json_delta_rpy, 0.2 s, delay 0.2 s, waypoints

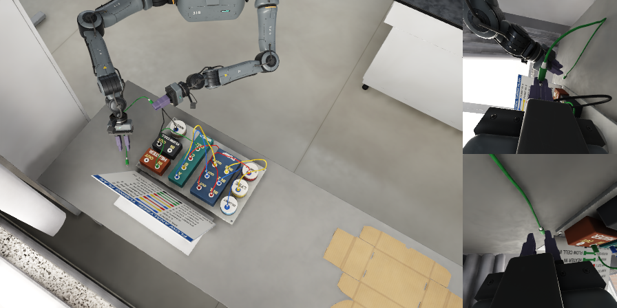R 678 -438 815, 54 -2 -84, 4 100 0, 22. L 542 -285 906, 53 -85 0, 1 1 -100, 4. Base. Camera 1413 -125 2249, -41 9 -91, 12 99 4

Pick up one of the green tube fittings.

{"right": {"position": {"x": -0.6, "y": 0.5, "z": 0.4}}, "left": {"position": {"x": -17.3, "y": 27.5, "z": -0.4}, "rotation": {"roll": -0.5, "pitch": 0.2, "yaw": 0.0}, "grip": 0.00}, "base": {"forward": -0.2, "left": -0.5, "turn_left": 0.0}}
